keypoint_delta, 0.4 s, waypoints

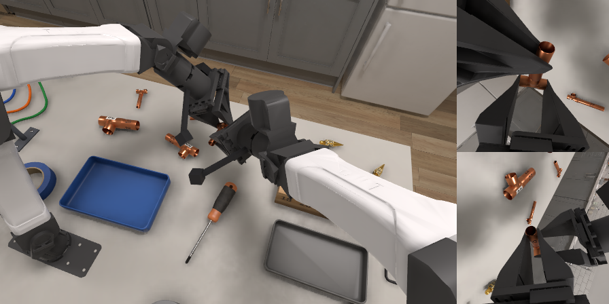R -28 464 337, -42 56 71, -48 -80 35, 14. L -10 468 384, 62 78 9, -76 57 31, 38. Camera 579, 0 84 55, 100 0 0

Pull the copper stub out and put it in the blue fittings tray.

R492490501500507490507525485 L501500504506493505491506511
